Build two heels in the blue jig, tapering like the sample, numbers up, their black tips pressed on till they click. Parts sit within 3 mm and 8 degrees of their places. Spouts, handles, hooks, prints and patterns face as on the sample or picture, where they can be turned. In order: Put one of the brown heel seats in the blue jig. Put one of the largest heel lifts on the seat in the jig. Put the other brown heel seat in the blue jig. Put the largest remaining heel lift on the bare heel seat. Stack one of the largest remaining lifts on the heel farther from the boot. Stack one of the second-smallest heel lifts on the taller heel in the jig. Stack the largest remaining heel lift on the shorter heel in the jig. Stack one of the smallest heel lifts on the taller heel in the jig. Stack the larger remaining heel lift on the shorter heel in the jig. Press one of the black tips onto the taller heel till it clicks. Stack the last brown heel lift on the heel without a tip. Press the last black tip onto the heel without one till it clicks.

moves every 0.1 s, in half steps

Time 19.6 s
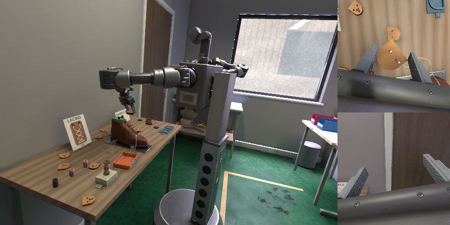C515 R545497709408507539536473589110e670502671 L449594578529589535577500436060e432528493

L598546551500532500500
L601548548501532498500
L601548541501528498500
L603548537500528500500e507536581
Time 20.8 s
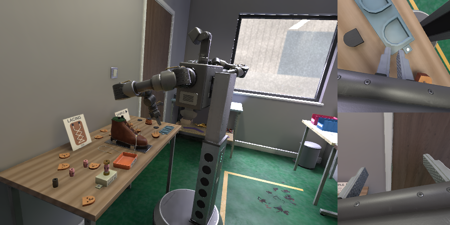C515 R545497709408507539536473589110e670502671 L500619595541589519542500409014e438550532

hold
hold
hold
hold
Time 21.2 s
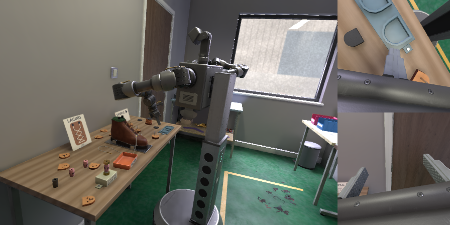C515 R545497709408507539536473589110e670502671 L500619595541589519542500409000e438550532

hold
R482512497498496496460 L486496495500494500540
R462528495496490492460 L470492494501486498540
R434550493493482485464 L448484491501474498540
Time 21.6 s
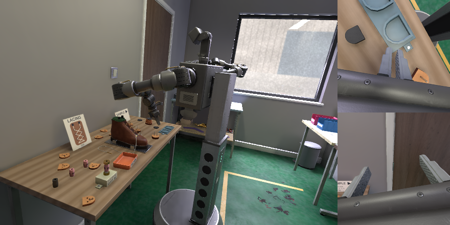C515 R542499708407510536533474591090e668501674 L498618594540589521545500411016e437549529

R413564488493476483500 L430480488501466498540
R402574483493474478500 L420476486502460497540
R399578474493472478500 L417476483502458497534
R401576468494472477500 L419476483502458497500
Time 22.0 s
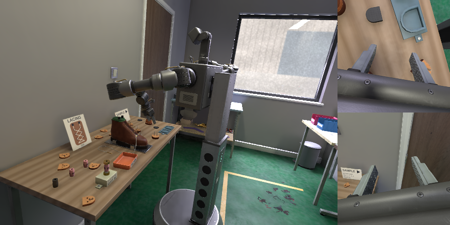C515 R524513705405524519513475596068e652505692 L483614592535588531566500425074e434546514

R405574461494474477500 L420476481501458498500
R408574458496474478500 L420476481503458499500
R409574452496474478500 L419476480504458498500
R410576444499474477500 L417476479504458498500
